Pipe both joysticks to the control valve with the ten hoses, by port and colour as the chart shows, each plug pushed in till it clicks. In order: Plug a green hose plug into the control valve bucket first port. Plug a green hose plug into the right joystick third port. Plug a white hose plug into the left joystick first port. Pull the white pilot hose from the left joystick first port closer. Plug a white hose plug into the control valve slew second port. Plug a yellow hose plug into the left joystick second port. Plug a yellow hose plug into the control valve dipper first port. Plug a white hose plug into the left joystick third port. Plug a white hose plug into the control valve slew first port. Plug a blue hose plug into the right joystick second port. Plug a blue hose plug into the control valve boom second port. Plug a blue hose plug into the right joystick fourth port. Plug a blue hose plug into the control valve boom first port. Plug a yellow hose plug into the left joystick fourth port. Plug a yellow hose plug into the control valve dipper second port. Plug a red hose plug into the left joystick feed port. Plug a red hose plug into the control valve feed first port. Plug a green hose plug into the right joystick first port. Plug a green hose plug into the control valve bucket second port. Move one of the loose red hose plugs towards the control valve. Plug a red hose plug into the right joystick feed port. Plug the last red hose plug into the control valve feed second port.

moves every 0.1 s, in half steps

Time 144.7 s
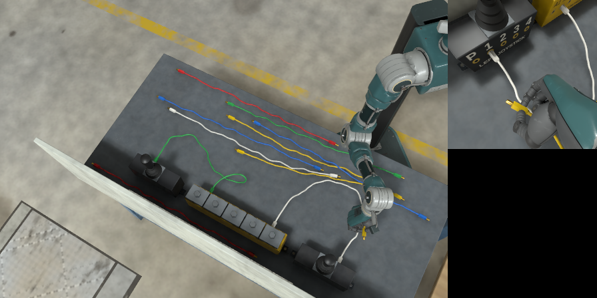C568 R592920334545584469414550510000t519535606i518557608m506544563r490542556l479541552e591903422

R418500500497530481500
R420512494494532482500
R427524487494532482500
R445536481493532482500
R464540478492530484500
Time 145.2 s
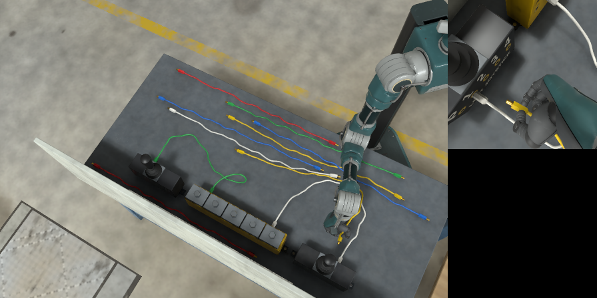C568 R573926329547574452430565530000t519535606i518557608m506544563r490542556l479541552e591903420

R481536483493526486500
R491526490493522491500
R497512497496514494500
hold
hold
hold
